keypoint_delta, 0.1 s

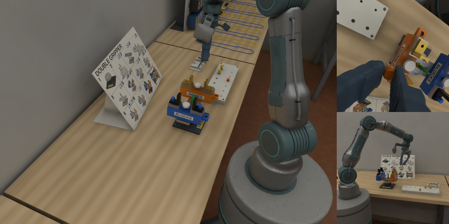R 171 593 1005, -4 97 -24, -20 -25 -95, 14. Base. Camera 1695, 2 67 74, 100 -3 0

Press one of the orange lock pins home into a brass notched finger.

R458490472493497492490500506 B500500500
